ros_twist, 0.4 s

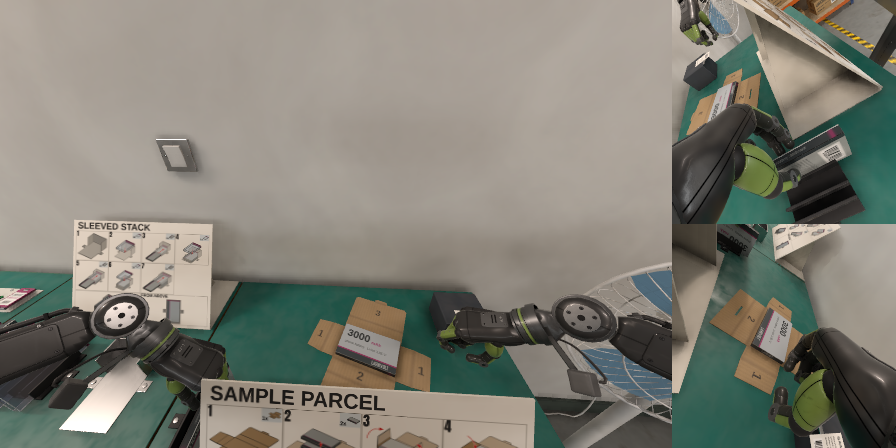R 389 -250 111, 6 13 -99, 40 91 14, 11, tips 17 29 107, 18 65 108, 6 44 74, -10 40 66, -22 39 60. L 300 247 90, -12 0 -99, 4 100 0, 23, tips 15 -26 125, 24 -65 125, 6 -63 126, -10 -41 66, -21 -39 60. Base. Camera 111 2 591, 86 2 -50, 2 -100 0

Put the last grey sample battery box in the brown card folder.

right_twist: {linear: {x: 0.000, y: 0.000, z: 0.000}, angular: {x: 0.00, y: 0.00, z: 0.00}}
right_gripper: {position: 0.011}
right_thumb: {thumb_x: 0.000, thumb_y: 0.000, thumb_z: 0.000}
right_index: {index_x: 0.000, index_y: 0.000, index_z: 0.000}
right_middle: {middle_x: 0.000, middle_y: 0.000, middle_z: 0.000}
right_ring: {ring_x: 0.000, ring_y: 0.000, ring_z: 0.000}
right_little: {little_x: 0.000, little_y: 0.000, little_z: 0.000}
left_twist: {linear: {x: -0.001, y: 0.000, z: -0.006}, angular: {x: 0.00, y: 0.00, z: 0.00}}
left_gripper: {position: 0.007}
left_thumb: {thumb_x: 0.000, thumb_y: -0.017, thumb_z: 0.000}
left_index: {index_x: 0.000, index_y: 0.016, index_z: 0.000}
left_middle: {middle_x: 0.000, middle_y: 0.019, middle_z: 0.000}
left_ring: {ring_x: 0.000, ring_y: 0.000, ring_z: 0.000}
left_little: {little_x: 0.000, little_y: 0.000, little_z: 0.000}
cmd_vel: {linear: {x: 0.000, y: 0.000}, angular: {z: 0.000}}
